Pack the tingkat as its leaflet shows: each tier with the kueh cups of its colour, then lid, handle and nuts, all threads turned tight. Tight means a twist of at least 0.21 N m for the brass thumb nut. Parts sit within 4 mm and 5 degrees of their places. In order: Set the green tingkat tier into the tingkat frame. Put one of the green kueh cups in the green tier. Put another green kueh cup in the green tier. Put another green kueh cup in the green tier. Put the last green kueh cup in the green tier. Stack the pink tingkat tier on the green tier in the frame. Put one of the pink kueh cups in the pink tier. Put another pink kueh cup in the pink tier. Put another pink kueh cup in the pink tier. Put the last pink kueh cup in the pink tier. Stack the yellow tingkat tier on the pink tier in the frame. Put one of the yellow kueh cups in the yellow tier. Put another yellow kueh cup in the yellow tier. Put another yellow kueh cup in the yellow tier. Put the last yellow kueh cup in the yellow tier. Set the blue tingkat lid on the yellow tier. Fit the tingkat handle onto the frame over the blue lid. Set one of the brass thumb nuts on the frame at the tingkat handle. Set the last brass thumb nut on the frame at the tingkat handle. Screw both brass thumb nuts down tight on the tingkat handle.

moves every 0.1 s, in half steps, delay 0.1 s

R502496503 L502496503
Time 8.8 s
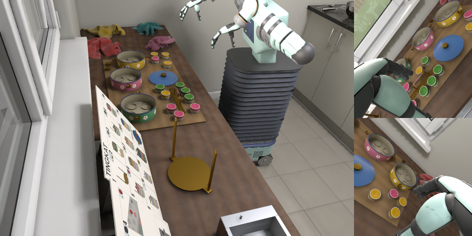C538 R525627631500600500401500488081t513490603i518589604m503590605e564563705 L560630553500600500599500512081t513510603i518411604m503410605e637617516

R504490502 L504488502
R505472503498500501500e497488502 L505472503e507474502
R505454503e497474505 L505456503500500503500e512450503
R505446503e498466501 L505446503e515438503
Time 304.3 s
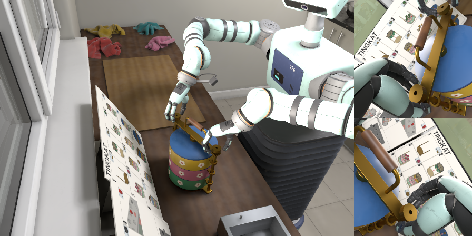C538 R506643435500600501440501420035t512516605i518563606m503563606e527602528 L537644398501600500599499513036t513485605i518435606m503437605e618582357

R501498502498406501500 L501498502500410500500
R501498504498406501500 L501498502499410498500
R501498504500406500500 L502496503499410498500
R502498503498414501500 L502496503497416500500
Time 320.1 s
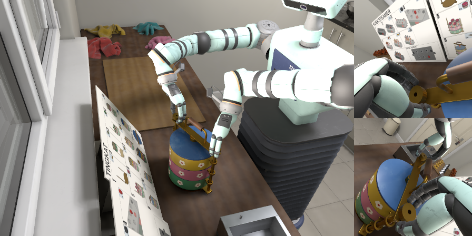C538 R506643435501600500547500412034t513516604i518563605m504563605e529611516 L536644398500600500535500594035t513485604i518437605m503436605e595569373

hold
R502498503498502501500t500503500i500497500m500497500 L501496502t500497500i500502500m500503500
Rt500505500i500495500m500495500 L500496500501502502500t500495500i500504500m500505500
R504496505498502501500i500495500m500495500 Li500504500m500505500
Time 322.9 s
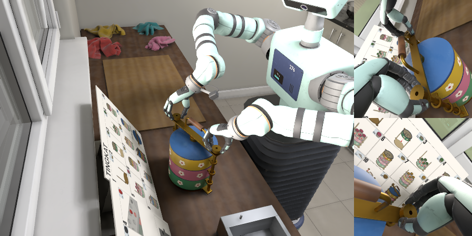C538 R506643435500600500401500485021t512522604i518555605m504557605e533588513 L536644398499600500583501444020t514478604i518444605m503447605e621586355

Rt500499500i500501500m500501500 L505498503499498498500t501500500i500499500m500499500
Rt500499500i500501500m500501500 Lt500501500i500499500m500499500
R502498503500498500500t500498500i500501500m500502500 L505498503500496497500t500502500i500498500m500498500
R501498504500488500500t500498500i500502500m500502500 L504498505500488497500t500503500i500498500m500498500
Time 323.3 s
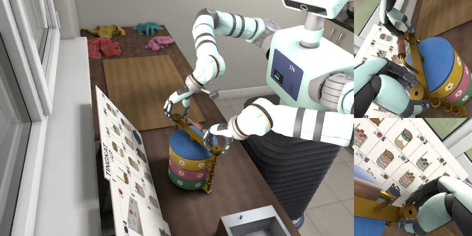C538 R507643435500600500401500484024t513521605i519557606m504558605e533588513 L537644398500600500584500445023t515479604i518442606m503445606e621586355

R501498504500472500500t500495500i500506500m500505500 L502498503500474500500t500506500i500495500m500493500
R504498505500444500500m500504500 L502498503499448498500t499504500i500495499m500492499
R504496505500420500500i499504500 L502496506499424498500i499497500
R501496504499410498500 L499496506500414500500m501498499
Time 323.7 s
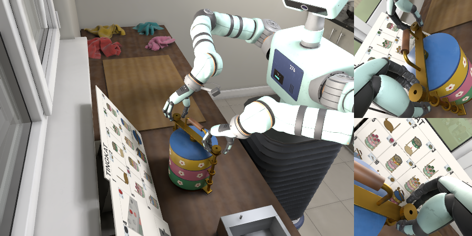C538 R507644435500600501408500461033t513517605i519562606m503562605e530591519 L537644397501600500594499465033t514484604i518438606m503438606e622585356

R501496504499406498500 L500496503498410501500t499500500e461476515
R501496504499406498500 L500496503498410501500m500501500
R500498503500406500500 L500496503498412501500
R500498503498406501500 L501498502500412500500
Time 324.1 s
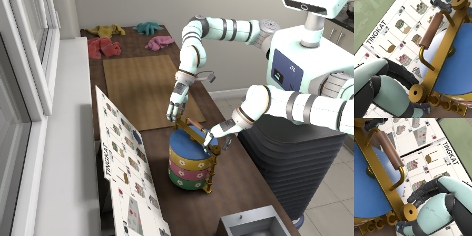C538 R507643435500600501455501411035t512516605i518563606m503563606e527602529 L537644398501600500595499530036t513485604i517437606m504436605e615580359

R501498504497406500500 L501496502499412498500
R502498503499406498500 L502496503499410498500
R502498503500412500500 L502496503497416500500
R504496502498446501500 L502496503497448500500
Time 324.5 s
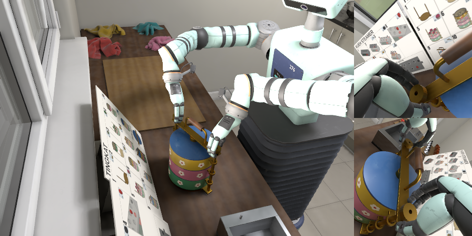C538 R507644435501600501524500403035t512516605i518563606m503563606e527611523 L536644398500600501556499583035t513484604i517437606m503437605e600573368

R504496502498482501500
hold
hold
hold
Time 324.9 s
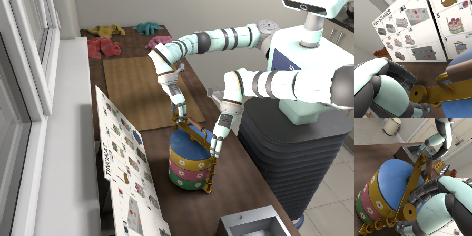C538 R507643435500600500547500412035t512516605i518563606m503563606e529612517 L536644398500600500535500594035t513484604i517437606m503437605e595570373

L501498502
Rt500506500i500494500m500494500 L500498500t500495500i500506500m500505500
L500498500
R503496500t500506500i500494500m500494500 L500498500503500500500i500507499m500505500
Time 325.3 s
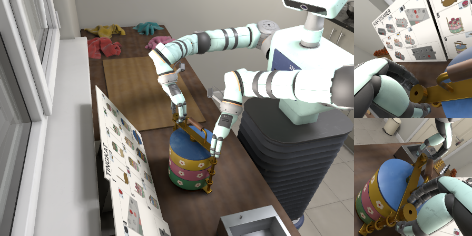C538 R507644435500600500547500412033t513517605i518562606m503562606e529612517 L536644398501600500536500593033t513484604i517438606m503438605e595570373

Rt500505500i500493500m500494500 Lt500496500i500507499m500505500
R504496502500502500500t500499500i500493500m500494500 L501496502500502500500t500501500i500506500m500505500
Rt500501499i500497499m500499499 Li501500500m500505500
Rt501508498i500496498m500499499 Li500499500m500505500
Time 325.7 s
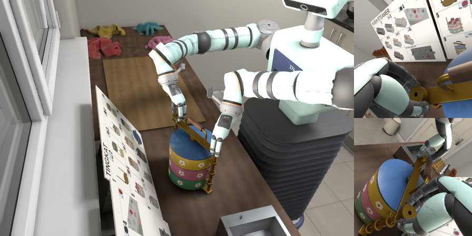C538 R507643435500600500546500411023t512520605i518555606m503555606e529611517 L536644397500600501536499593024t513481605i518444606m503444605e595570372

R501498504501502502500t501514497i500494498m500498499 L502498503500502500500m500505500
R501496504500508500500t501515497i500493498m500497499 L502496503500508500500t500495499i500505499m500500499
R502496503500518500500t501511498 L502496503500518500500t500491498i500508498m501502498
R502496503500540500500 L502498503500538500500t500488498i500509498m501503498
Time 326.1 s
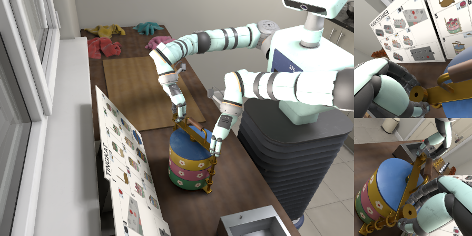C538 R507644435500600500544500410021t512521604i518555606m503555606e529611518 L536644397501600501539499592024t513482605i518444606m503447606e596571372

R503496500500568500500i499493498 L502498503500566500500t500490498e546528459
R503496500500588500500t502511497 L502496503501584502500
R504496502498592501500t502513497i499492498m500496499 L502496503501588502500t500490498i499508498
R503498500498592501500t502514496i499491497m500496498 L504498502501588502500t500489497i499510497m500504498
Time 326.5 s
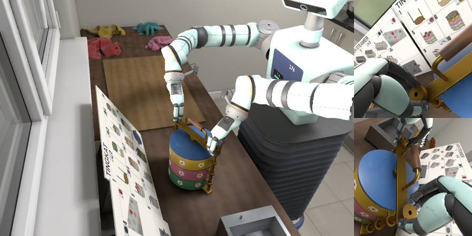C538 R507644435500600501498501400021t512521605i518555605m503555605e526608527 L536644397501600501575499566021t513480604i518445606m504446605e605576363

R501498502500592500500m500495498 L504498502501588502500t501487497m500505498
R501496502500592500500t503514496 L504498502501588502500i499511497
R501496502500594500500i499490497 L504498502500588500500t500488497
R501496502500594500500 L504498502500590500500
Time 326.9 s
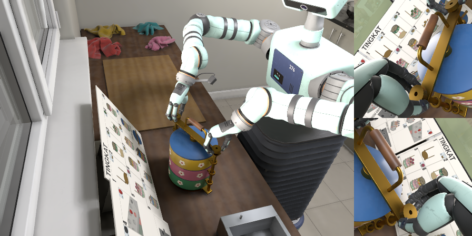C538 R507644435500600501434501425021t512522604i518555605m503555605e528596527 L536644398501600500600499505021t514479604i518445606m503447605e619583357

R501498502500594500500 L503498500503588500500
R501496502500572503500 L503496500504568502500e493508498
R502496503501534502500 L503496500502532503500
R502496503500510500500 L501496502500508500500
